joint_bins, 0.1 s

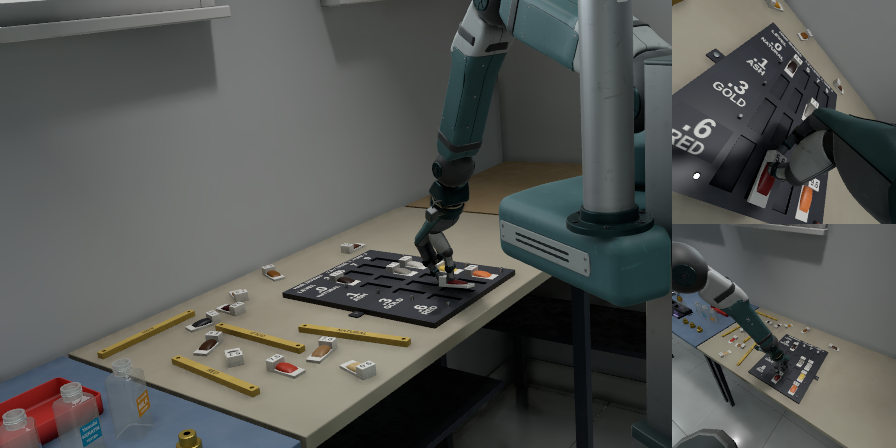R joints -4 59 94 3 -17, 620 39 42, -20 -19 -96, 92 30 -25, 7, tips 16 31 124, 16 61 125, 7 45 64. Torso joints 799. Base. Camera -740 707 582, 92 -30 -26, -34 -93 -11

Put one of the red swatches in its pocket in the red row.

128 130 127 128 128 0 128 128 128 128 128 128 128 128 128 128 128 128 128
